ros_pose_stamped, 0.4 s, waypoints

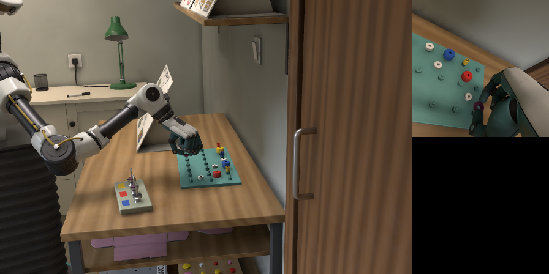R 506 -533 85, 0 0 -100, 76 -65 -1, 6, tips 18 32 107, 18 61 108, 7 44 65, -10 41 58, -22 41 52. Base. Camera -101 -1790 594, 45 84 -30, 87 -48 -3
pose: {position: {x: 0.5065, y: -0.5330, z: 0.0846}, orientation: {x: -0.908, y: -0.420, z: 0.001, w: 0.003}}
gripper: {position: 0.0057}
thumb: {thumb_x: 0.0180, thumb_y: 0.0316, thumb_z: 0.1067}
index: {index_x: 0.0181, index_y: 0.0606, index_z: 0.1082}
middle: {middle_x: 0.0066, middle_y: 0.0440, middle_z: 0.0646}
ring: {ring_x: -0.0096, ring_y: 0.0413, ring_z: 0.0577}
little: {little_x: -0.0217, little_y: 0.0414, little_z: 0.0521}
base: {forward: 0.0000, left: 0.0000, turn_left: 0.000}

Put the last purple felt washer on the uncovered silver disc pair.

pose: {position: {x: 0.5065, y: -0.5324, z: 0.0849}, orientation: {x: -0.908, y: -0.420, z: 0.001, w: 0.003}}
gripper: {position: 0.0000}
thumb: {thumb_x: 0.0183, thumb_y: 0.0344, thumb_z: 0.1042}
index: {index_x: 0.0192, index_y: 0.0562, index_z: 0.1059}
middle: {middle_x: 0.0066, middle_y: 0.0440, middle_z: 0.0645}
ring: {ring_x: -0.0096, ring_y: 0.0415, ring_z: 0.0576}
little: {little_x: -0.0212, little_y: 0.0406, little_z: 0.0527}
base: {forward: 0.0134, left: 0.0343, turn_left: -0.219}
